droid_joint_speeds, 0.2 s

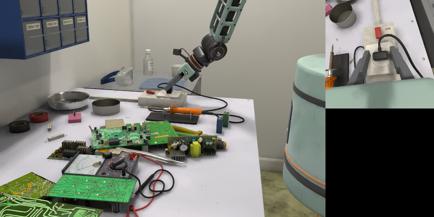R joints 34 70 5 83 93 34 37, 700 -235 66, 66 31 -68, 43 -90 1, 46. Torso joints 224. Camera -27 751 388, 57 -76 -31, -80 -60 0

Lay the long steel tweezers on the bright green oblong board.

[-0.13, -0.49, -0.06, 0.42, -0.12, -0.17, 0.33, 0.43, 0.000]
